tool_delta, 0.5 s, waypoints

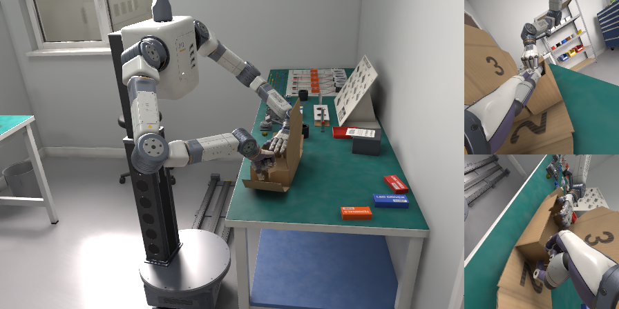R 84 731 1278, 29 95 -10, 34 0 94, 2, tips 18 33 106, 19 56 108, 6 45 62, -10 43 56, -22 41 51. L 140 758 1483, -30 84 -45, 21 51 83, 30, tips 57 -103 74, 27 -144 97, 4 -153 102, -18 -145 97, -40 -123 85. Base. Camera 764, -2 44 90, 100 6 0

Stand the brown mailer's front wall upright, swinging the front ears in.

R500501502500500500514t499492500i499515500m500500517r500498508l501498506 L499506508500501499501t499501503i500501500m500500500r500500500l500501501 B500500500
